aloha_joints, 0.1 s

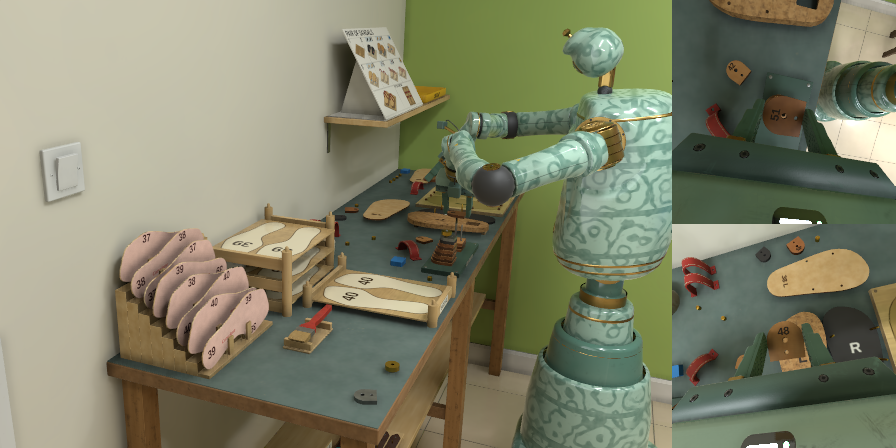R joints 85 24 -81 112 81 -115 120, 533 -59 169, 62 0 -78, 0 -100 0, 47. L joints 77 53 -74 123 113 -89 2, 406 138 124, 3 -39 -92, -100 1 -4, 52. Torso joints 333. Base. Camera 44 1951 645, 35 -89 -30, -93 -38 2
[1.342, 0.924, -1.285, 2.150, 1.968, -1.546, 0.038, 0.47, 1.492, 0.421, -1.412, 1.949, 1.417, -1.999, 2.096, 0.43, 0.333, 0.000, 0.000, 0.000]

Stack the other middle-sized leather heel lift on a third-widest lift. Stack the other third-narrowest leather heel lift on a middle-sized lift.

[1.323, 0.923, -1.288, 2.145, 1.945, -1.533, 0.026, 0.38, 1.492, 0.421, -1.412, 1.949, 1.418, -1.999, 2.096, 0.34, 0.333, 0.000, 0.000, 0.000]
